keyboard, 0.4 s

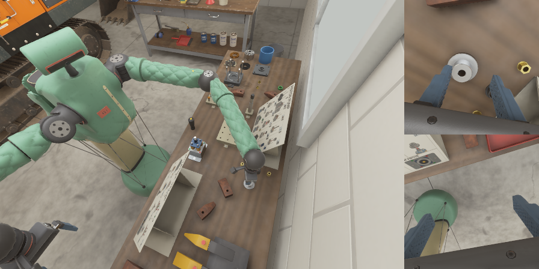R -500 625 19, 0 100 0, -42 0 -91, 110. L 158 907 334, -1 100 1, 4 -1 100, 54. Base. Camera 984, -7 83 56, 100 8 0

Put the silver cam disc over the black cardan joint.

L> d10 f15 s7 q2
